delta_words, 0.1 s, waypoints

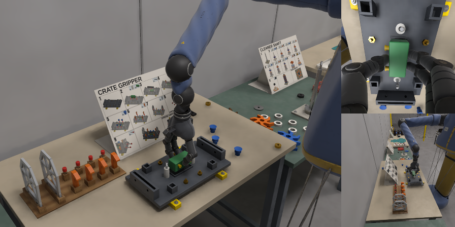R 46 827 1099, -1 100 2, -66 -2 75, 35, tips 0 -29 176, 15 28 178, -15 28 178. Base. Camera 919, 1 50 86, 100 -1 0

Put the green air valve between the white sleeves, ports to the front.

R down 10 away 5 close 15t500510497i500493498m500492498 B500500500
